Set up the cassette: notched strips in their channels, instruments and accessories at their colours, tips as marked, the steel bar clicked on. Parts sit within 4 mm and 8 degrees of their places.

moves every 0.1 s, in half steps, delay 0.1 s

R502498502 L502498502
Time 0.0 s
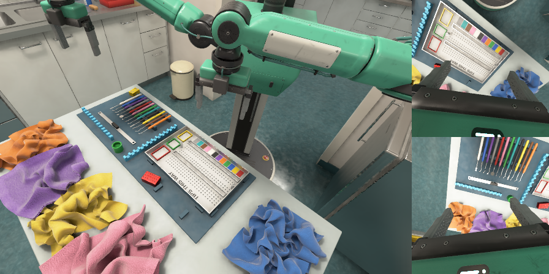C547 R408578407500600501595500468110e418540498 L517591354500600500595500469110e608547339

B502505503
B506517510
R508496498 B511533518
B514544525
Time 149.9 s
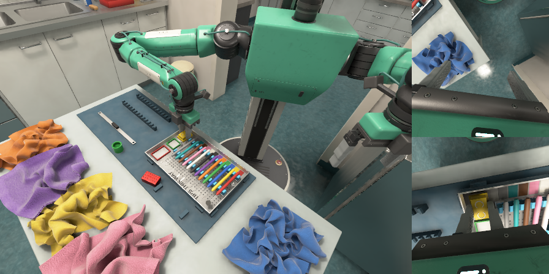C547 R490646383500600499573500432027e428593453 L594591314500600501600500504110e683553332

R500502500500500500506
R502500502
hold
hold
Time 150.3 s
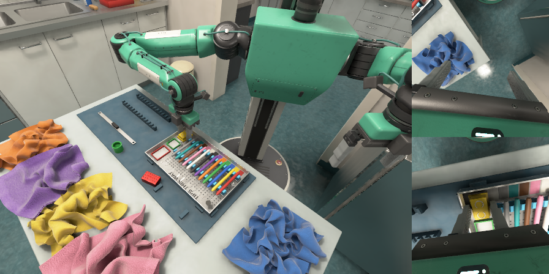C547 R489646383500600500573500431037e428593453 L593591314501600501600499504110e683553332

hold
hold
hold
hold
R502480502
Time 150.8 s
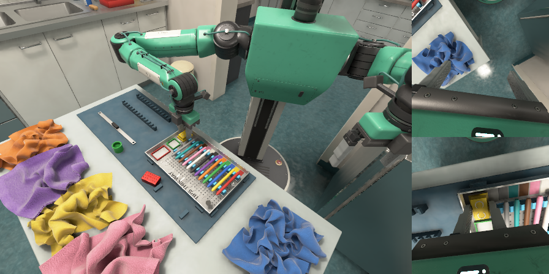C547 R489646383500600500573500431033e428593453 L594591314500600501600500504110e683553332

R500464498
R489458474500496500500
R475466448500492500537
R465478427500488500500
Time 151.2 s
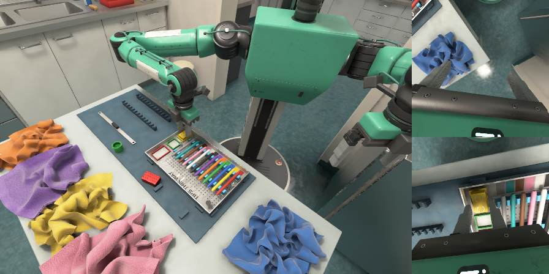C547 R488640381500600500574500432033e428593451 L594591314500600501600500504110e683553332

R459490414500482500500
R458496408500480500500
R458496410500480502500
R458496410498480502500e514520434
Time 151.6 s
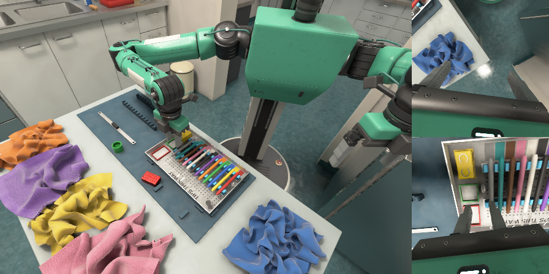C547 R480638364501600500581500441033e429598440 L593591314500600501600499504110e683553332

R458496410498480502500e514512434
R458496410498480502500
R461496418498480500500
R471500436498486500500
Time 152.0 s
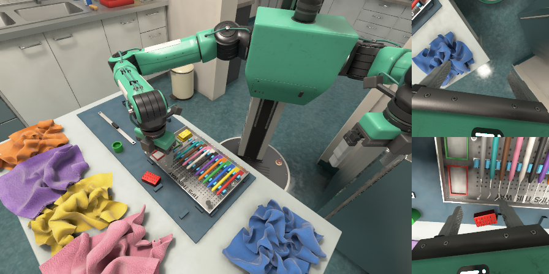C547 R471637344500600501589500454070e432601427 L594591314500600501600499504110e683553332

R482504461
R493504483498498502500
hold
hold
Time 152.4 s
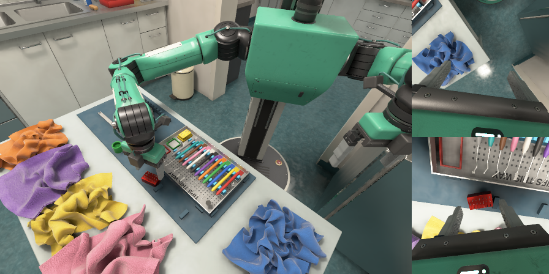C547 R466638335500600500591500460070e434603420 L594591314500600501600500504110e683553332

R500510500500498500500
R500522498
R500530498
R502532500
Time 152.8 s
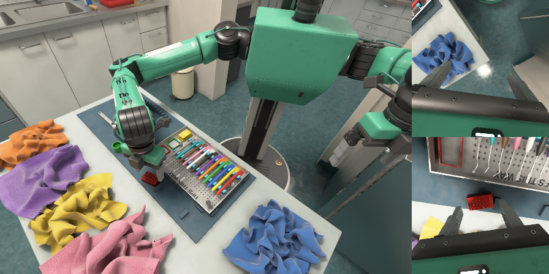C547 R466641334500600500592500461070e434604420 L594591314500600501600500504110e683553332

R502528502
R503520504
R500508502
hold
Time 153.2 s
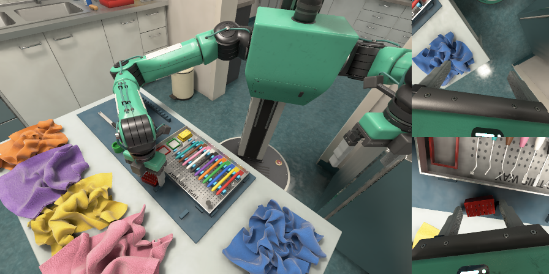C547 R466647334500600500592500461070e435606421 L594591314500600501600500504110e683553332

R502498502
R502498502500500502460
R502498502500500502460
R500498502500500500460
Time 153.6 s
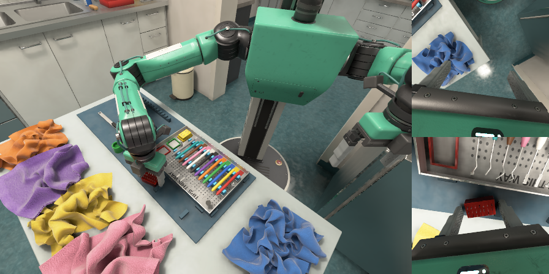C547 R466647334500600500592500461058e435606421 L594591314500600501600500504110e683553332

R500498502500500500490
R500498502500500500490
R502498502500500500490
hold
hold
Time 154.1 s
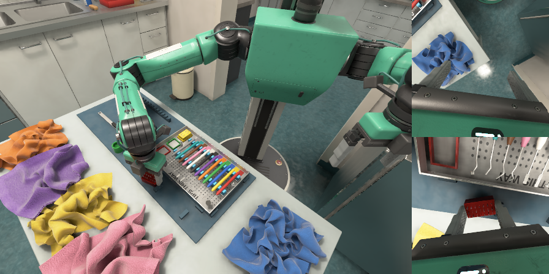C547 R466647334500600500592500461053e435606421 L594591314500600501600500504110e683553332

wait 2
R502478502
R503456504500498500500
R505442513500494500500
R505442524502486502500
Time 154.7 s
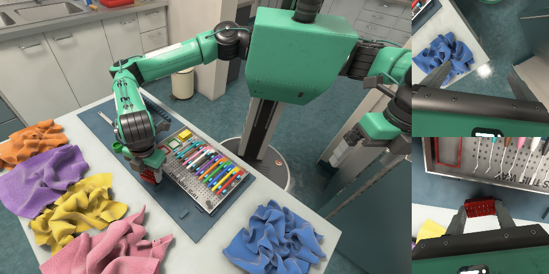C547 R466642334500600500592500462053e435605420 L593591314500600501600499504110e683553332

R505456527502478502500
R505476527502470502500
R505490527504466501500
R505492527504466501500
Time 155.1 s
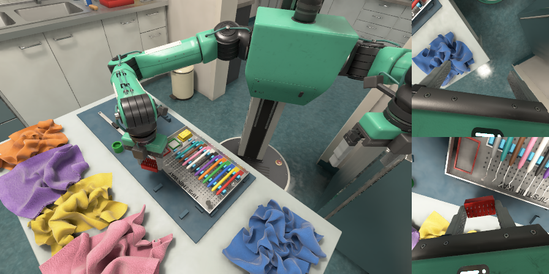C547 R467635340499600502598502479053e433601422 L594591314500600501600500504110e683553332

R506494529504466501500
R504496530502466502500
R504498530502466502500
R506498529504466501500e494488513
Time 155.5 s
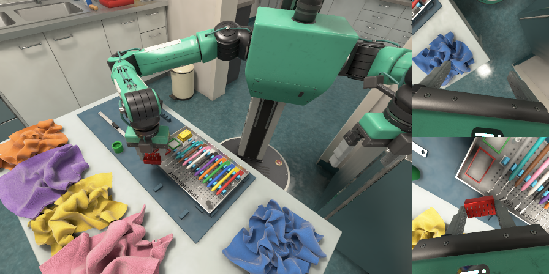C547 R467634346497600504600503504053e432600426 L594591314500600501600500504110e683553332

R505498527505468503500
R505496527503468504500
R505498527502466502500
R506498529502466502500
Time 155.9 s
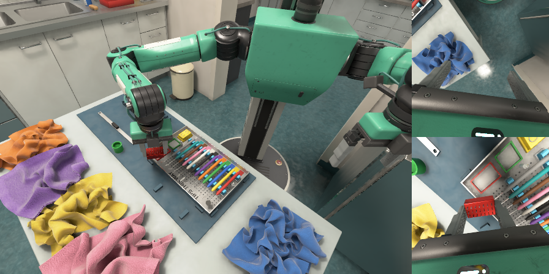C547 R468634351494600505596504528053e431598430 L594591314500600501600500504110e683553332

R505500527503466504500
R505502527503466504500
R505504526503466504500
R503506526501466504500
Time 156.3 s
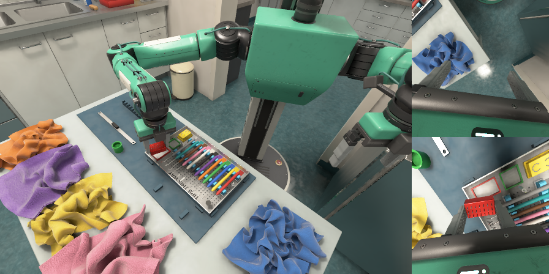C547 R469635357491599505586505552053e430597434 L594591314500600501600500504110e683553332

R503512524501466504500
R504516520501468504500
R505522513500478502500
R504528507500488502500
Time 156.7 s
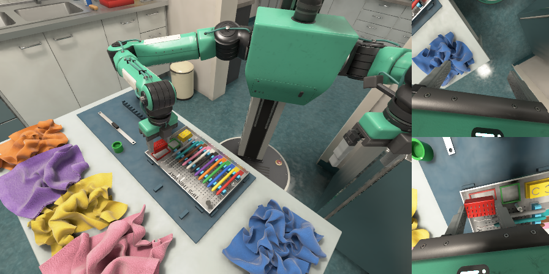C547 R469638361487599503571507570053e429596438 L594591314500600501600500504110e683553332

R501520506
R502506502500498500500
hold
R502496502
hold
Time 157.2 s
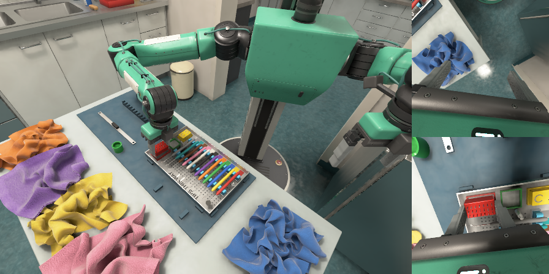C547 R469642362487599503568507573053e429596440 L594591314500600501600500504110e683553332

hold
R502506502
R502512500500498502500
R502510500
R504504501
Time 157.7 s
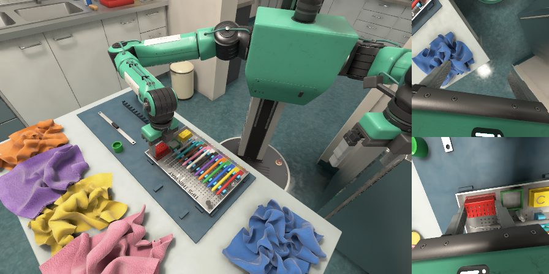C547 R469644362486599503567507574053e429597440 L593591314500600501600500504110e683553332

R507500503
R509498502500500498500
R506500501498500492500
R502504502497500484500
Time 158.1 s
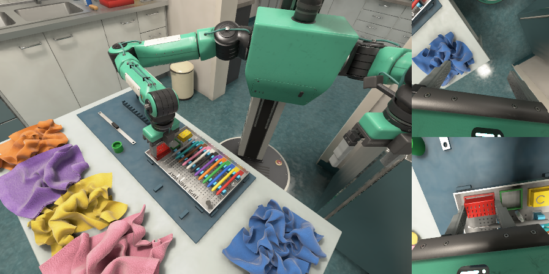C547 R470644362487599503567506574053e429597439 L594591314500600501600500504110e683553332

R500508502496500480500
R498506502497500484500
hold
hold
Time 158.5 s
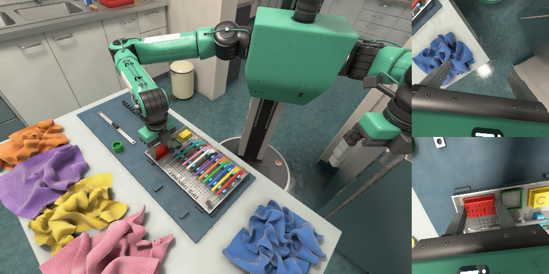C547 R469646362499600501568500573053e428596444 L593591314500600501600500504110e683553332

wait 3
R500498502
hold
hold
R501498504500500500510
R501498504500500500506
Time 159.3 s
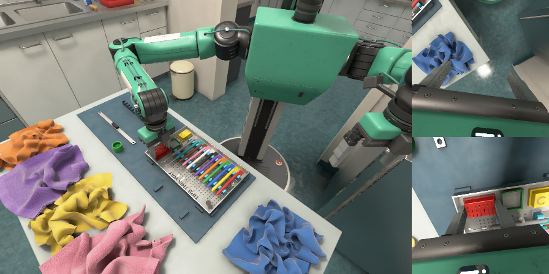C547 R469646362499600501568500574053e428596445 L594591314500600501600500504110e683553332

hold
hold
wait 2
R502480502
R498464502
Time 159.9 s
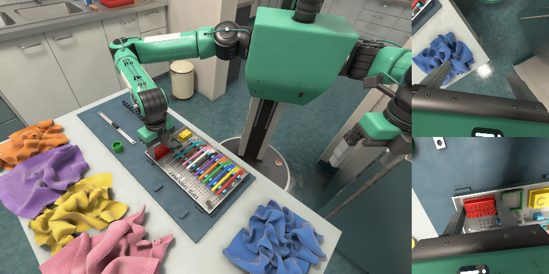C547 R469646362499600501568500573059e428595445 L593591314500600501600500504110e683553332

R482456503
R462458505
R434474509
R414490509498502500491
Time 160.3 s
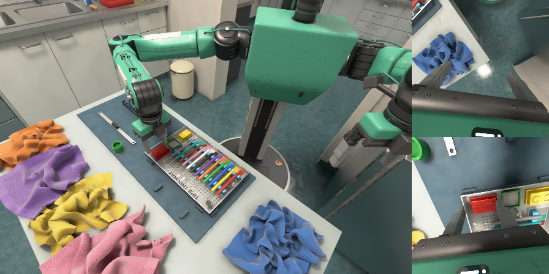C547 R465638363499600501568500573059e428593447 L594591314500600501600500504110e683553332

R404498511
R405500513500500500500
R409500512500500500500
R412500511
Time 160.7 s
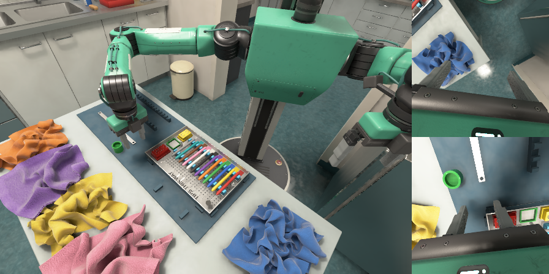C547 R446637365500600501568500573050e428588455 L593591314500600501600500504110e683553332

R436502506
R462504505
R482502503
hold
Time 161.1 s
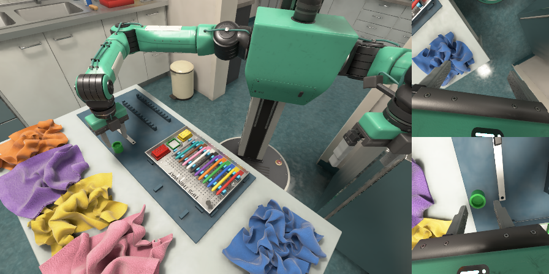C547 R431638366500600501568499573050e428586459 L593591314500600501600500504110e683553332

hold
hold
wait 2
R504498499
hold
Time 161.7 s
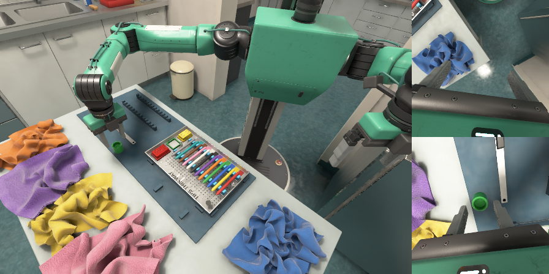C547 R430639366500600501569500573050e428586459 L593591314500600501600500504110e683553332

hold
hold
R502508502
R502518500498500500500
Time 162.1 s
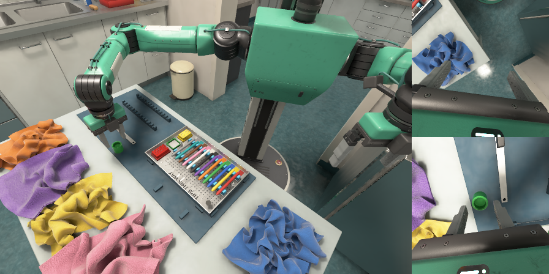C547 R430639366500600501569500573050e428587459 L593591314500600501600500504110e683553332

R502526500
R502526502
R502522502
R502514502
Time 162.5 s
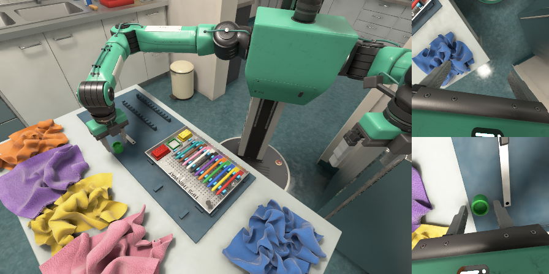C547 R430645366500600500569500573050e428587459 L593591314500600501600500504110e683553332

hold
R502500502
R502498502500500500460
R502498502500500500460
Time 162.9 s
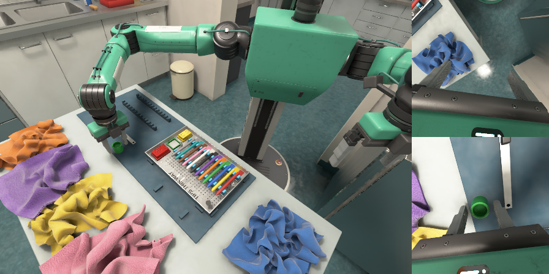C547 R431646366500600500568500573050e428587459 L593591314500600501600500504110e683553332

R502496500500500500460
R502496500500500500490
R500498502500500500490
R500498502500500500490
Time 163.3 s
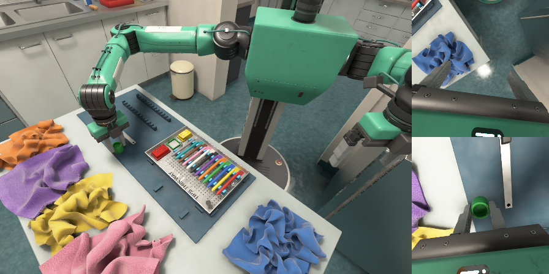C547 R430646365500600500568500573033e428588459 L593591314500600501600500504110e683553332

hold
hold
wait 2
R502478502
R507458503
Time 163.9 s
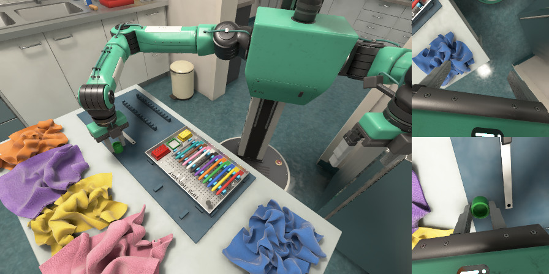C547 R430646365500600500568500573033e428588459 L593591314500600501600500504110e683553332

R525438505
R549434509502500500500
R574452514506500501500
R595480516508500500500e498502478
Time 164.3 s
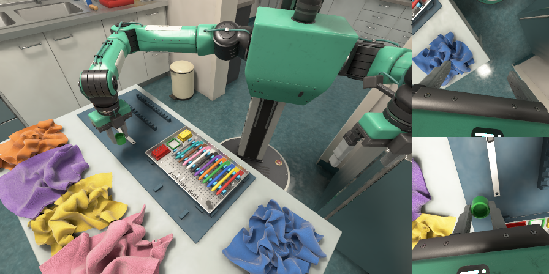C547 R437634366500600501569500573033e428586459 L594591314500600501600499504110e683553332

R605494516510500500500
R605496518510500498500
R605500518510500498500
R605502518510500500500
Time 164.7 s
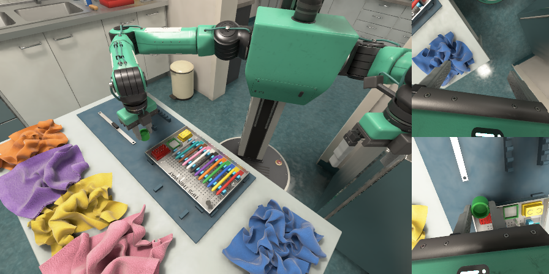C547 R458633370499600508569495573033e427588454 L594591314500600501600499504110e683553332

R601512517510500500500
R591524515508500500500
R559534511506500499500
R528536507
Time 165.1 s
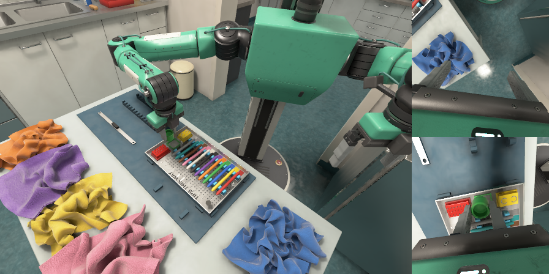C547 R478637373499599514569491572033e428593444 L594591314500600501600499504110e683553332

R509524502
R502508502
hold
hold
R502508502
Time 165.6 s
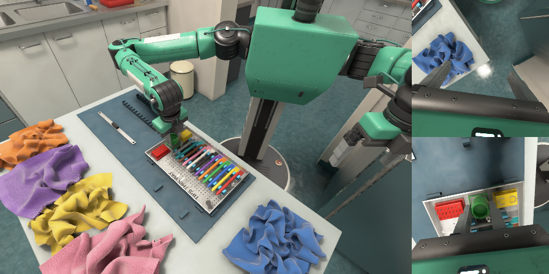C547 R480641373500599515569489572033e429596442 L594591314500600501600500504110e683553332

R504516499500502500500
R504514499
R502506500
R502500498
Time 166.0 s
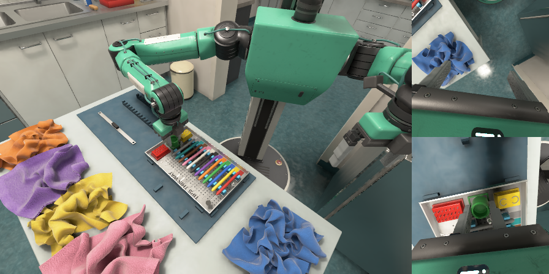C547 R480644373500599515569489571033e429596442 L594591314500600501600500504110e683553332

R501500496498500500500
R502502498490500500500
R502504502482498500500
R500506502480498500500
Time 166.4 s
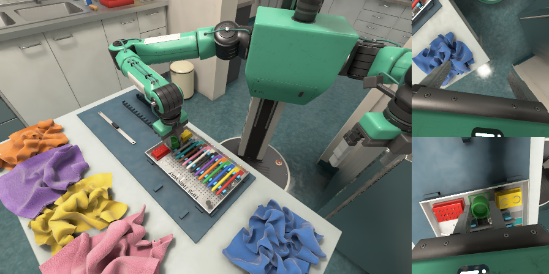C547 R480644373500599510569492572033e429596443 L593591314500600501600500504110e683553332

R501504504484500501500
R501502504490500500500
hold
hold
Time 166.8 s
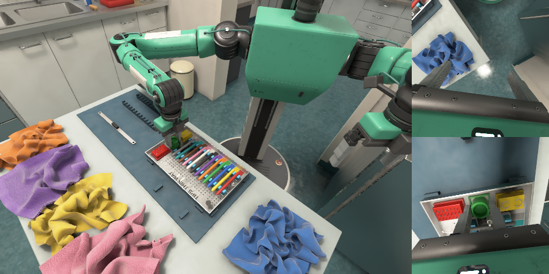C547 R480645373500600500568500573033e428593450 L594591314500600501600500504110e683553332

R502500502
R502500502500502500510
R502500502500500500506
hold
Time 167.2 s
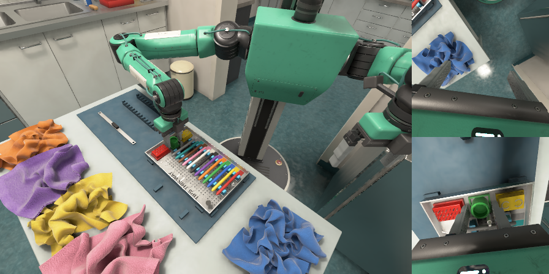C547 R480645373500600500569500572042e428593450 L594591314500600501600500504110e683553332

hold
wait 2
R500480502
R496462503
R471458510
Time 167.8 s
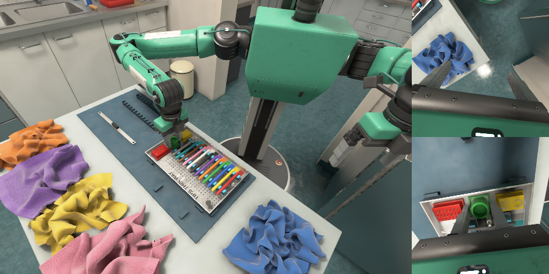C547 R480644373500600500568500573039e428593450 L593591314500600501600499504110e683553332

R443470519500500500489
R418484526
R408494528
R400496530500498500500
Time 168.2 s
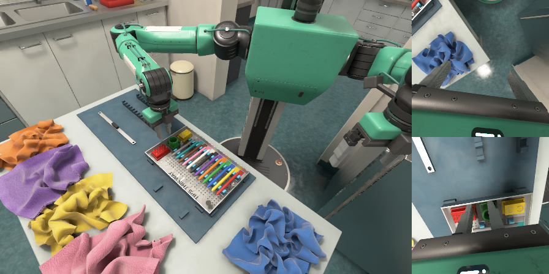C547 R469638376500600500568500573028e428586459 L594591314500600501600500504110e683553332

R400498530
R400498532498498502500
R402498531
R404500529
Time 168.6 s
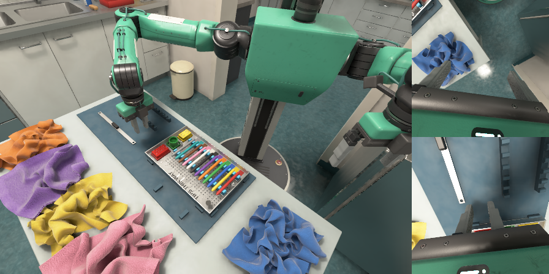C547 R447638382500600500567500574028e430576474 L593591314500600501600500504110e683553332

R409504526500498500500
R433512521e504496511
R462516514
R485512507
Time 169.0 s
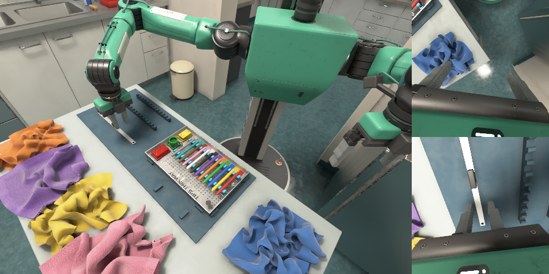C547 R429640388501600500567500575028e432571480 L593591314500600501600500504110e683553332

hold
hold
hold
R483504516
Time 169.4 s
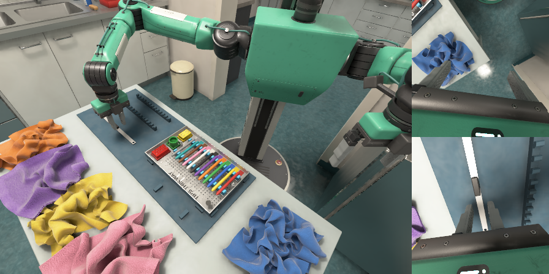C547 R426642388500600500567500575028e432571480 L594591314500600501600500504110e683553332

R465510531500500502500
R466510533
R478510523
R490512510
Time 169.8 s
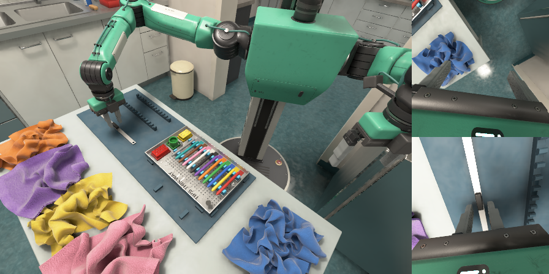C547 R420644394500600500567500575028e434568483 L593591314500600501600500504110e683553332

R498518502
R504518501
R504512501
R502504502
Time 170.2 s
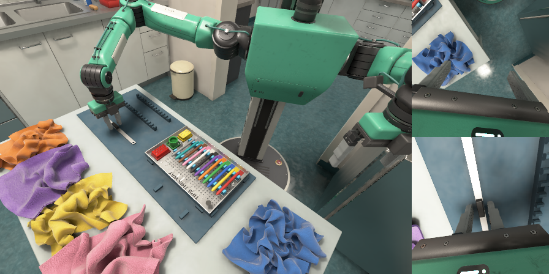C547 R419648394500600500567500575028e434568483 L593591314500600501600500504110e683553332

hold
hold
R502496502500500500472
hold
hold
